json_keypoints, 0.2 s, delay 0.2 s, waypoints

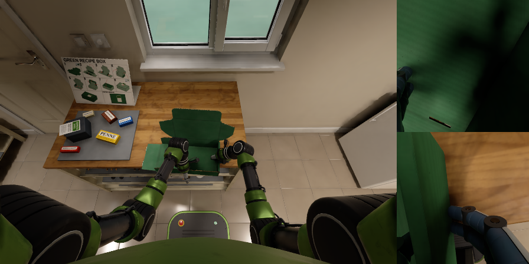R 449 -135 841, 14 -1 -99, -7 -100 0, 4, tips 0 -32 144, 12 -11 141, -12 -11 141. L 408 76 824, 16 1 -99, -97 -21 -16, 126, tips 0 75 145, 12 -74 147, -12 -74 147. Base. Head 0 60. Camera 97 -1 1772, 50 0 -87, 0 -100 0
{"right": {"points": [432.7, -133.6, 959.9, 450.2, -122.9, 841.0, 448.4, -147.1, 841.1], "thumb": [0.0, -32.3, 144.0], "index": [11.5, -10.9, 141.2], "middle": [-11.5, -11.1, 141.4]}, "left": {"points": [389.2, 75.6, 942.4, 337.9, 61.4, 812.4, 479.0, 91.5, 835.5], "thumb": [0.0, 75.1, 145.4], "index": [11.5, -74.1, 146.6], "middle": [-11.5, -74.1, 146.6]}, "base": [0.0, 0.0, 0.000], "head": [-0.001, 1.046]}

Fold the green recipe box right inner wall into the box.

{"right": {"points": [433.2, -132.5, 954.4, 451.4, -124.0, 835.7, 450.0, -144.0, 835.7], "thumb": [0.0, -19.0, 141.0], "index": [11.5, -19.9, 135.2], "middle": [-11.5, -21.5, 134.4]}, "left": {"points": [383.8, 74.9, 979.4, 340.9, 54.4, 849.0, 472.8, 91.8, 874.3], "thumb": [0.0, 75.3, 145.7], "index": [11.5, -69.3, 147.9], "middle": [-11.5, -55.3, 151.6]}, "base": [-0.1, -0.7, 0.000], "head": [-0.003, 1.046]}
